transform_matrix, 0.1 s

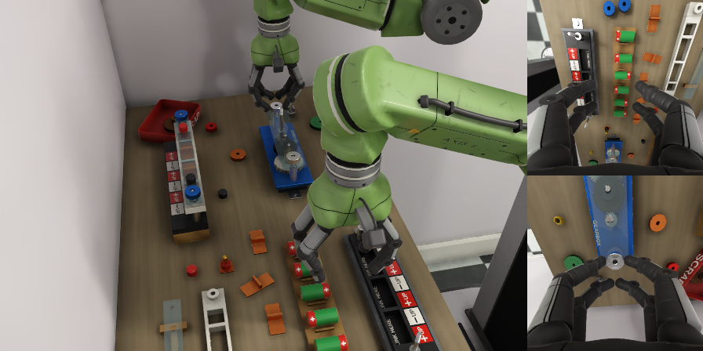R 424 -313 91, 0 0 -100, 100 -8 0, 23, tips 18 -19 147, 18 20 147, -18 7 143, -18 -9 143. L 426 165 150, 0 0 -100, 100 0 0, 55, tips 18 36 146, 18 -36 146, -18 -36 147, -18 36 146. Base. Camera 587 585 683, -11 -74 -66, -98 17 -3
right matrix: 0.076 0.997 -0.001 0.424 0.997 -0.076 -0.001 -0.313 -0.001 -0.001 -1.000 0.091; gripper: 0.023; thumb: 0.018 -0.019 0.147; index: 0.018 0.020 0.147; middle: -0.018 0.007 0.143; ring: -0.018 -0.009 0.143
left matrix: 0.002 1.000 -0.002 0.426 1.000 -0.002 0.002 0.165 0.002 -0.002 -1.000 0.150; gripper: 0.055; thumb: 0.018 0.036 0.146; index: 0.018 -0.036 0.146; middle: -0.018 -0.036 0.147; ring: -0.018 0.036 0.146
base: 0.000 0.000 0.000

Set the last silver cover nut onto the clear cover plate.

right matrix: -0.441 0.898 -0.001 0.433 0.898 0.441 -0.001 -0.312 0.000 -0.002 -1.000 0.091; gripper: 0.031; thumb: 0.018 -0.023 0.147; index: 0.018 0.024 0.147; middle: -0.018 0.018 0.145; ring: -0.018 -0.019 0.145
left matrix: 0.002 1.000 -0.002 0.426 1.000 -0.002 0.001 0.165 0.001 -0.002 -1.000 0.150; gripper: 0.056; thumb: 0.018 0.035 0.146
